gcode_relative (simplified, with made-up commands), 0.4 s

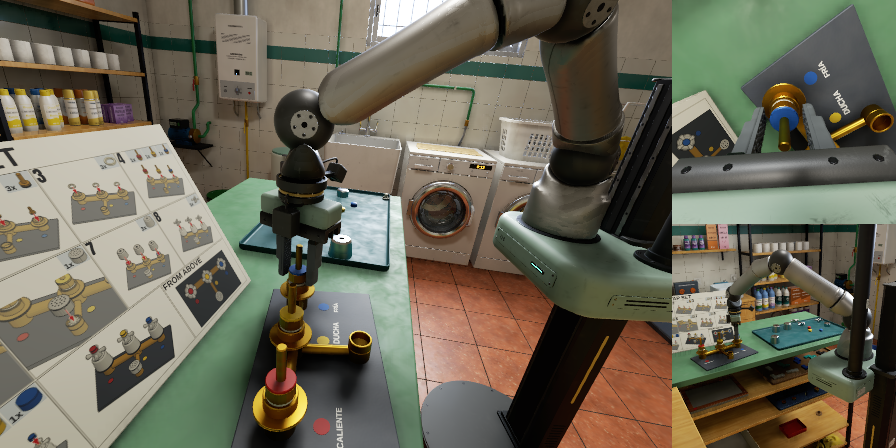R 607 230 945, 0 0 -100, -87 50 0, 40. Base. Camera 578 654 1210, -5 -92 -39, -100 2 8

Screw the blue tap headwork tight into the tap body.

G91 G1 X-0.4 Y0.7 Z0.5 A0.0 B0.0 C47.8 S0.4
